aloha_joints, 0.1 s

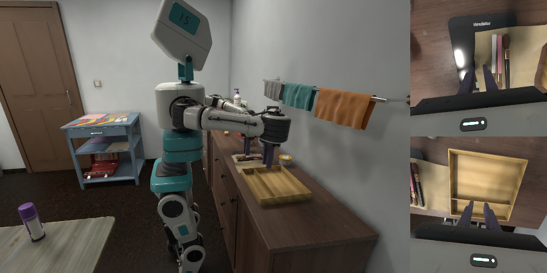R joints 87 35 -93 103 -94 86 -111, 443 -129 123, 0 0 -100, -1 -100 0, 31. L joints 72 42 -89 98 -105 82 57, 456 196 32, -1 1 -100, -1 -100 -1, 26. Torso joints 395. Base. Camera 32 -932 588, 12 93 -35, 99 -14 -2
[1.248, 0.729, -1.549, 1.709, -1.832, 1.425, 0.989, 0.20, 1.515, 0.604, -1.622, 1.800, -1.635, 1.499, -1.934, 0.24, 0.395, 0.000, 0.000, 0.000]

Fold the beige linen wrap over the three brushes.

[1.248, 0.729, -1.549, 1.709, -1.832, 1.424, 0.989, 0.20, 1.515, 0.604, -1.622, 1.800, -1.635, 1.500, -1.933, 0.24, 0.395, 0.000, 0.000, 0.000]
